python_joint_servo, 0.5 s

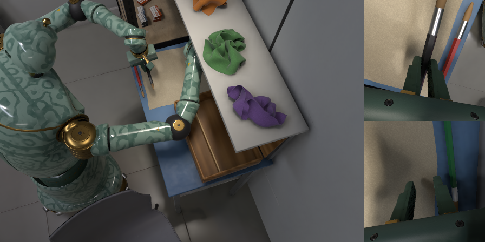R joints 101 37 -71 78 -137 98 -67, 719 -230 51, 35 12 -93, 91 -27 31, 28. L joints 114 -1 -84 83 -130 114 -69, 530 -86 71, 10 -5 -99, -90 43 -11, 12. Torso joints 129. Base. Camera 156 -701 1144, 27 29 -92, 73 -68 0
right.servo_j([1.767, 0.649, -1.238, 1.362, -2.395, 1.705, -1.166])
right.gripper.move(0.028)
left.servo_j([1.982, -0.022, -1.465, 1.450, -2.275, 1.991, -1.208])
left.gripper.move(0.012)
torso.move(0.129)
base.move(0.000, 0.000, 0.000)

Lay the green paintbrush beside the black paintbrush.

right.servo_j([1.825, 0.419, -1.237, 0.795, -2.307, 1.647, -1.392])
left.servo_j([1.938, -0.148, -1.505, 1.178, -2.280, 1.898, -1.305])
left.gripper.move(0.000)
